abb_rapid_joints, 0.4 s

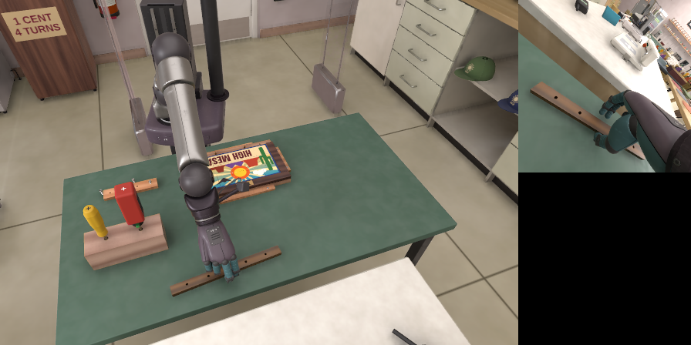R joints -21 43 -7 73 17 27 -17, 698 219 877, 3 1 -100, 93 37 3, 36, tips 15 21 124, 24 72 126, 7 72 125, -10 40 66, -21 39 59. Torso joints 557. Base. Camera 1136 291 1675, -69 1 -73, 2 100 0
MoveAbsJ [-20.7,42.6,-6.6,72.6,16.6,26.8,-16.8], vmax, fine, tool0;
g_MoveTo 35.9;
Set_thumb [14.7,21.4,124.2];
Set_index [23.9,72.2,125.5];
Set_middle [6.6,72.2,125.4];
Set_ring [-9.8,40.2,65.6];
Set_little [-21.2,39.5,59.2];
Set_torso [556.9];
Set_base [0.0,0.0,0.0];

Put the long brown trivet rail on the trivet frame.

MoveAbsJ [-20.4,43.3,-6.2,73.1,16.8,25.7,-17.1], vmax, fine, tool0;
g_MoveTo 35.7;
Set_thumb [14.8,21.6,124.2];
Set_middle [6.6,72.3,125.4];
Set_ring [-9.9,40.1,65.9];
Set_little [-20.9,39.5,59.3];
Set_base [0.0,0.2,0.0];
